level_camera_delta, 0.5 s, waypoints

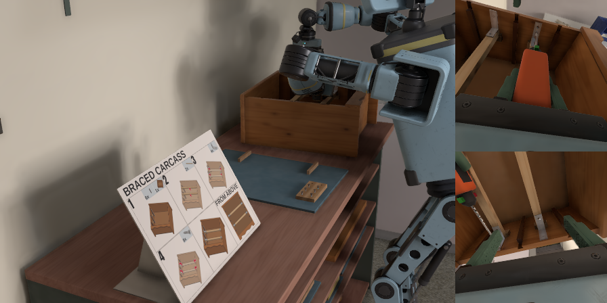R 319 509 2259, 0 100 -1, -89 0 46, 110. L 368 575 2093, 36 41 84, 92 1 -40, 42. Base. Camera 750, -1 36 93, 100 2 0

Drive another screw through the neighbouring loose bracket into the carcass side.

R585536577500493501500 L502502501499501499490 B500500500
